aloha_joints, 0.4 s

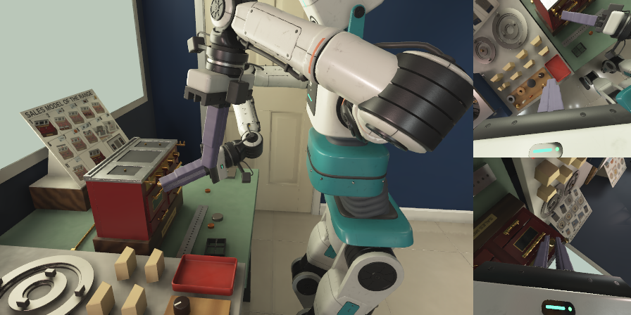R joints 94 -4 -120 103 5 -71 2, 519 174 219, 83 48 -28, 0 50 87, 15. L joints 154 74 -122 121 -69 99 15, 364 339 364, 20 0 -98, -49 -86 -10, 0. Torso joints 368. Base. Camera 249 871 592, 11 -92 -38, -99 -12 -1
[2.681, 1.286, -2.135, 2.107, -1.206, 1.728, 0.254, 0.00, 1.643, -0.071, -2.098, 1.796, 0.084, -1.237, 0.029, 0.12, 0.368, 0.000, 0.000, 0.000]

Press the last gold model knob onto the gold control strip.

[2.682, 1.286, -2.135, 2.107, -1.206, 1.728, 0.253, 0.00, 1.642, -0.067, -2.098, 1.783, 0.082, -1.219, 0.027, 0.00, 0.368, 0.000, 0.000, 0.000]
